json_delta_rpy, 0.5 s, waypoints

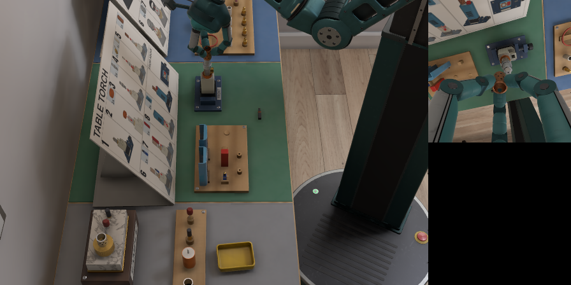R 181 -465 196, -1 -6 -100, -97 26 -1, 14, tips 0 -15 151, 14 8 152, -12 7 151. Base. Camera 1082 65 1209, -52 -30 -80, -48 88 -1

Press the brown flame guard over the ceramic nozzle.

{"arm": {"position": {"x": -12.6, "y": -10.3, "z": 0.7}, "rotation": {"roll": 2.0, "pitch": 0.4, "yaw": -6.0}, "grip": 0.08, "thumb": {"thumb_x": 1.0, "thumb_y": 23.0, "thumb_z": -14.0}, "index": {"index_x": -29.8, "index_y": -17.9, "index_z": -23.8}, "middle": {"middle_x": 28.0, "middle_y": -14.0, "middle_z": -20.0}}, "base": {"forward": 0.2, "left": 0.0, "turn_left": 0.0}}
